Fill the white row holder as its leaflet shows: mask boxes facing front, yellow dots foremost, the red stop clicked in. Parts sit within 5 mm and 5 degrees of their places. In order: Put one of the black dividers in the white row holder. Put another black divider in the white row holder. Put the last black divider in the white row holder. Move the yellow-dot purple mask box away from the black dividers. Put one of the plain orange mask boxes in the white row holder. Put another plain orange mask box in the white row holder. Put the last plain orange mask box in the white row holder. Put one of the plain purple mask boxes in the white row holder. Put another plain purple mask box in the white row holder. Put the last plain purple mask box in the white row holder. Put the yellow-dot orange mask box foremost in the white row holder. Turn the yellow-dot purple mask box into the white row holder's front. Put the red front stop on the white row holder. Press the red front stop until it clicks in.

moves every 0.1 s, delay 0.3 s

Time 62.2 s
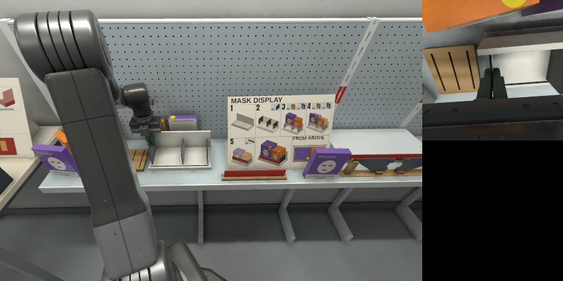C542 R438645401501600500600499502002e445526331 E464542

R500507499
R500505499
R500503499
hold
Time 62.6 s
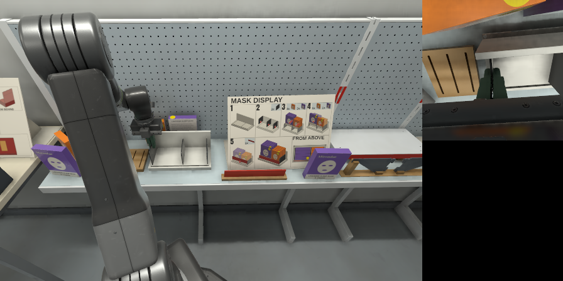C542 R438648401501600500600499502002e444527332 E464542

hold
R501501499501500501531
hold
hold
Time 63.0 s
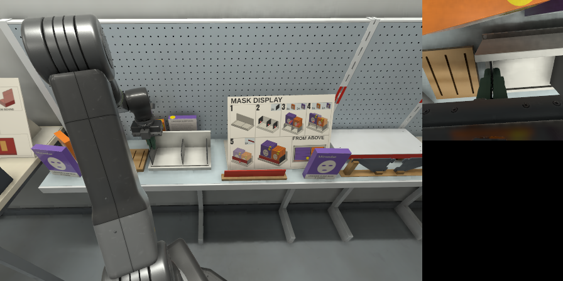C542 R438649401501600500600499502002e444528333 E464542

hold
hold
hold
hold
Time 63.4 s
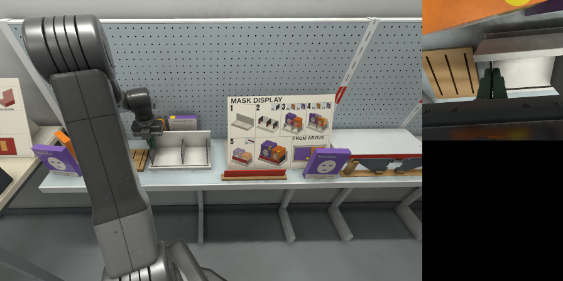C542 R438649401500600500600500502002e444528333 E464542

hold
R500494499
R500484499
R500474499501501500500
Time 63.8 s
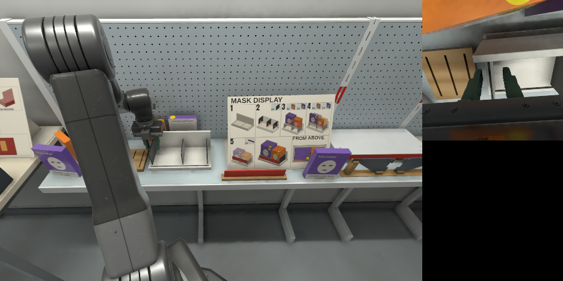C542 R438649401500600500600500502033e444528333 E464542

R500468500504502500500
R503465503507504500500
R507464505509509501500
R511466508510516502500
